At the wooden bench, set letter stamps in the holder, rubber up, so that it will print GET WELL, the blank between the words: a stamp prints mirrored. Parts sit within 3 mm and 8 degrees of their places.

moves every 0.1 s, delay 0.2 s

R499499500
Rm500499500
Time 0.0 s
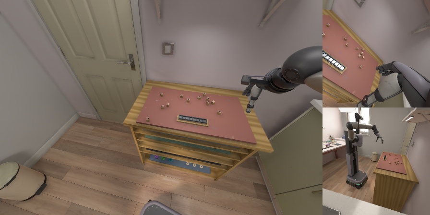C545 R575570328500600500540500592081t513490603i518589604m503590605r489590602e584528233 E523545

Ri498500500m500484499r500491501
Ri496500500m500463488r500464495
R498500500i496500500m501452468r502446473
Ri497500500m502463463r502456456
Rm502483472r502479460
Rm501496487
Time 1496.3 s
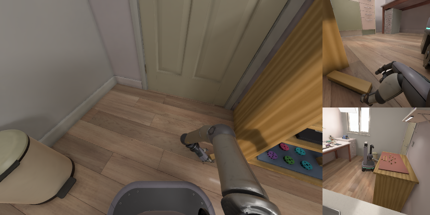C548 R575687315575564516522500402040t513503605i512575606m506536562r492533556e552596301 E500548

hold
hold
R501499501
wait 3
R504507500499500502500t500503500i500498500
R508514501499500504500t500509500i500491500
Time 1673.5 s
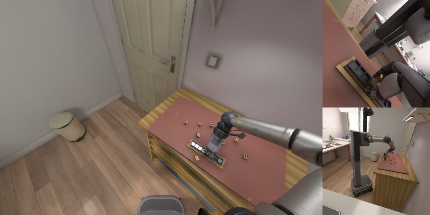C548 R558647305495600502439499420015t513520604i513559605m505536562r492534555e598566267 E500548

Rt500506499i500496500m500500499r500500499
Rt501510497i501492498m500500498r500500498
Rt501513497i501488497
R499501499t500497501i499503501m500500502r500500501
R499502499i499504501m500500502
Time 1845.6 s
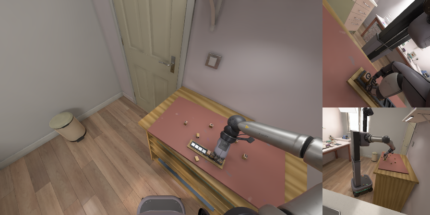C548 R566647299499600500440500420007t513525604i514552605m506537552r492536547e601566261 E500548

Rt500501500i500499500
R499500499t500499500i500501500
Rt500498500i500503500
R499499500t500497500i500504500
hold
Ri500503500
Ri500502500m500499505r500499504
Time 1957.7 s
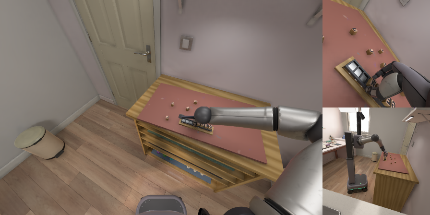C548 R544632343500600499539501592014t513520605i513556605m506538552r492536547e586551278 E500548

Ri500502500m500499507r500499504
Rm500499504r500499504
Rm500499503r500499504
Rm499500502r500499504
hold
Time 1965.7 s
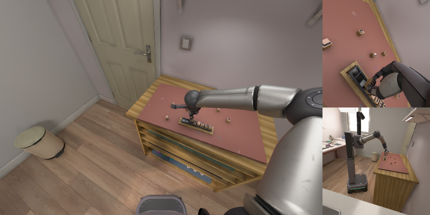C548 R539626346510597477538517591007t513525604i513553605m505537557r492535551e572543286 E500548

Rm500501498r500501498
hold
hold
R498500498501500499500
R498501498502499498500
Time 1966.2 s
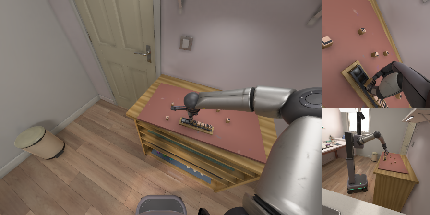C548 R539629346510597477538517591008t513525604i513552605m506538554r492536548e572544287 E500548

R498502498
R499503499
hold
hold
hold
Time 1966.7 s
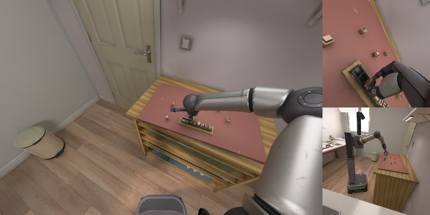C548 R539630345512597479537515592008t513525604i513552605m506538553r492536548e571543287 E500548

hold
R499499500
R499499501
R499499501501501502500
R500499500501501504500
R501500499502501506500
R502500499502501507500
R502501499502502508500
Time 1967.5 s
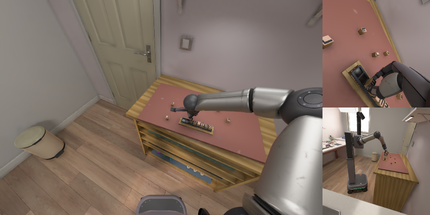C548 R539630346510597479538515591008t513525604i513552605m506538553r492536548e572544287 E500548

R502501499501502508500
R502501499500502508500
R501501499499501506500
R500501499499501505500
R500501499
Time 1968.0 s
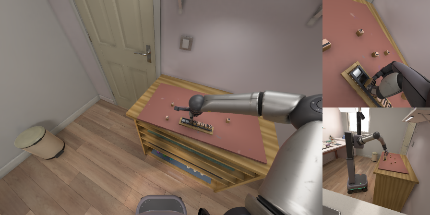C548 R540631346499598481538518591008t513525604i513552605m506538553r492536548e577546284 E500548

hold
hold
hold
Rt500513496i502487495m500500499r500501499
R499500499500499499500
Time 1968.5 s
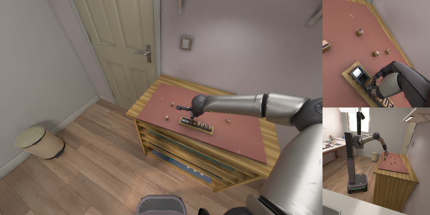C548 R540631346494598481538520590008t513525604i513552605m506538553r492536548e579547284 E500548

hold
R499501499t501515495i502485495
Rt502517494i503484494
R499501500501500500500i503483494
R499501500
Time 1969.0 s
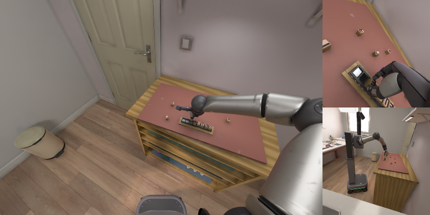C548 R540631346495598480537520591007t512525604i513552605m506538553r492537547e579547284 E500548

R499502499
hold
hold
R499501500500500499500t501516495i502484494
hold
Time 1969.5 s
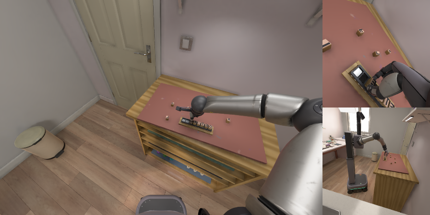C548 R540632346495598481537519591007t513525604i513552605m506538552r492537547e579547284 E500548

hold
Rt501515496i502485495
Ri502486495
Rt501515496
R500501500t501514496i502487496
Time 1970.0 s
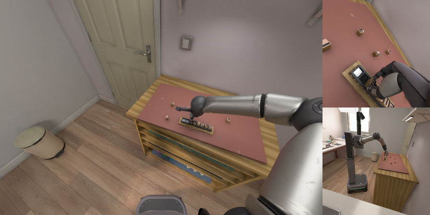C548 R540632346496598482537519591007t512525604i513552605m506538552r492537547e578547284 E500548

R500502499501500500500t501513496i502488496
R499502499503500499500i502489496
R498502498506500497500t501512497i502490497
R498502496510500496500e502500499
R498502495513500495500t502514496i502489496e502501499
R498502496513500495500i502488496
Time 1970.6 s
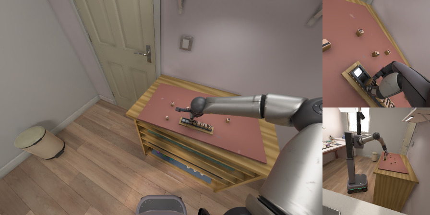C548 R540632346497599485538516591008t512524604i513551605m506538552r492537547e578547284 E500548

R498502497510500496500t501514496
R498502498506500497500t501515495
hold
hold
Ri501486495
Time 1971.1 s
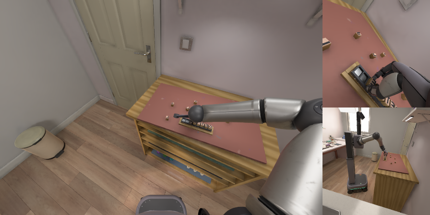C548 R540633345503600500538499592008t513525604i514552605m506538552r492537547e579547284 E500548

Rt501515496
Rt501516495i502485494
Rt502516495
Ri503485495
hold
Rt502517494i503484494
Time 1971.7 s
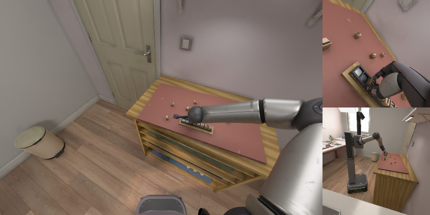C548 R540633345504600501538498592007t512525604i513552605m506538552r492537547e579547284 E500548

hold
Rt501513496i501487495
R499501500t500505499i500495499
Rt500499500i500501500
R499500499t500498500i501502500
Rt500497500i501503500
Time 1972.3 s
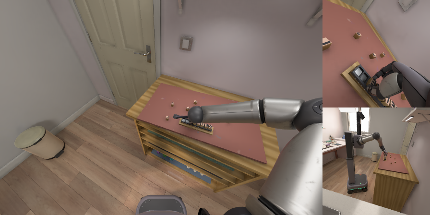C548 R540633345504600501538498592008t513525604i513553605m506538552r492537547e579547284 E500548

R499499499t500497500i500503500
Ri500502500
Ri499502500m500499503r500499503
R499499500i499502500m500499506r500499504
Rm500498506r500499504
Rm500500505r500499504
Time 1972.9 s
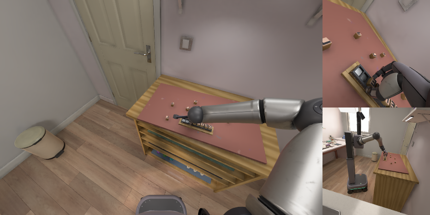C548 R540633345504600501538498592014t512521604i513557605m506537554r492536548e579547284 E500548

Rm500500504r500499504
Rm500500502
Rm500500502r500499503
hold
hold
Rt500492500i500507500m500501501
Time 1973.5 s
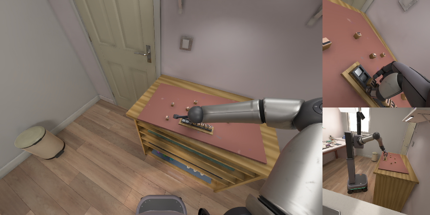C548 R540633345504600501538498592014t512521604i513558605m506536561r492534555e579547284 E500548

Rt500484500i500516500
hold
R499498499t500490500
R499495499
R499492500
R499487502500502500500
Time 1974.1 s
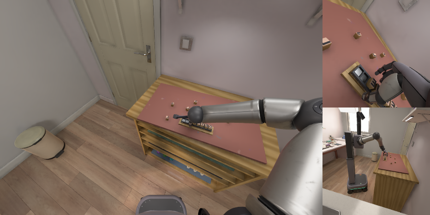C548 R540633345504600501538498592037t512506604i513573605m506537562r492534556e579546284 E500548

R499484506500505500500
R499483517500511501500
R500484528500518501500
R500491538500524501500
R499497545500528501500
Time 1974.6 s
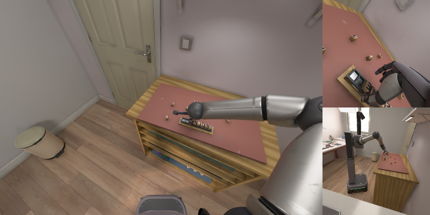C548 R540628347503600501543498590039t512504604i513574605m506537562r492534556e577544283 E500548

R499504547501530501500
R498507546501529502500
R498507538501525501500
R498506528501519501500
R499503516501512500500
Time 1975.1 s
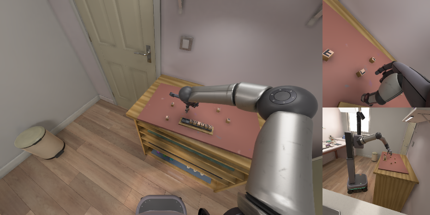C548 R540627365501600499574499567039t512504604i513574605m506537562r492534556e563548295 E500548

hold
R500499502
hold
hold
hold
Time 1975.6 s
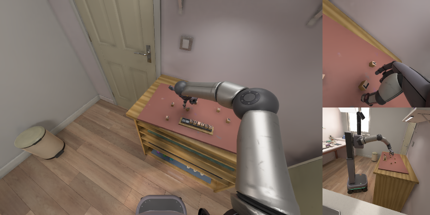C548 R540629373500600500585500553039t512504604i513574605m506537562r492534556e555554300 E500548

R499505499t500510500i500491500
R500511499t500513500i500488500
R500516499t500513500i500488500
R500516499t501510500i500488500
R499514499t501508500i500495500
R499510499t500507500i500495500
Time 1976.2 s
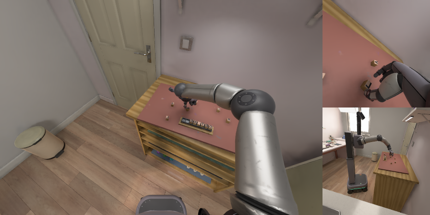C548 R540633373501600500585500553021t512516604i513562605m506537562r492534556e555555301 E500548

R499506499t500502500i500496500
Ri500498500
Rt500503499i500495499m500500499r500500499
Rt500502500i500499500m499500500r499500500
Rt500503499i500496499r500500499
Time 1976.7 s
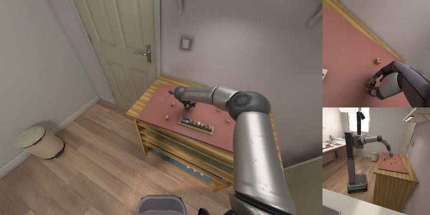C548 R540636373500600500585500553011t513522604i513555605m506537562r492534556e554558301 E500548

Rt500506499i501493498m500500498r500500498
Rm500500497
Rr500500497
Rm500500497
Rr500500498
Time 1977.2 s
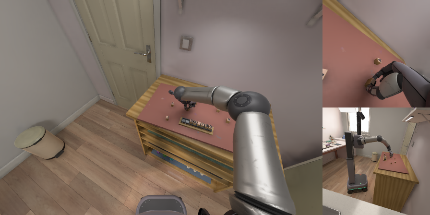C548 R540636373500600500585500553008t513524604i513553605m505537560r492534554e554558301 E500548

R500498498t501506499m500500497r500500498
hold
Rm500500497r500500498
R499499499
hold
Rr500501499
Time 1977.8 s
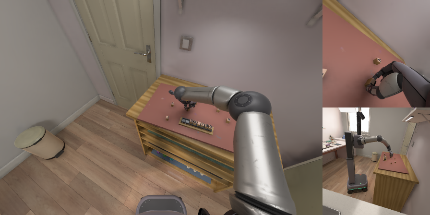C548 R540636372500600500585500553008t513524604i513553605m505537556r492534550e555558301 E500548

hold
R499495499
R499489499
R499480496499498501500
R497472490498493501500
R495469480495486501500
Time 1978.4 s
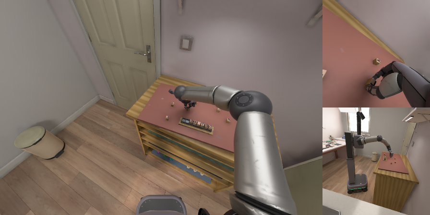C548 R540634372501600500585500553008t513524604i513553605m505537554r492535549e555557301 E500548

R492472467491476501500
R489480457488469500500
R487491451486464499500
R488499453486466498500
R489503461488471497500
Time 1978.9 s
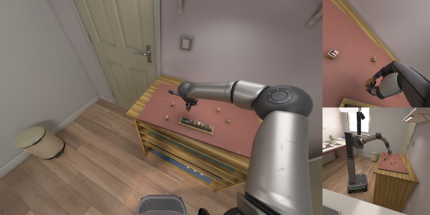C548 R538624361501599489566507575008t513524604i513553605m505537554r492535549e563548294 E500548

R492503473492479498500
R495502485e509501495
R497500493498495500500e505503498
hold
hold
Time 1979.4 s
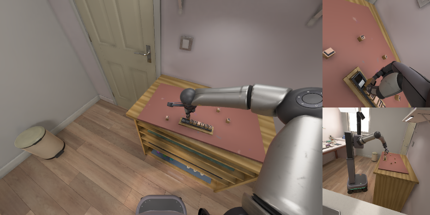C548 R535625348509597478538517591008t513524604i513553605m505537554r492535549e571544288 E500548

hold
R498504500498500500500t501508498i501493499r500501499
R498509501497501500500t501512496i502490497m500501499
R498511501497501500500i502489497
R498510501t501512496i502487496
Rm500500499r500500499
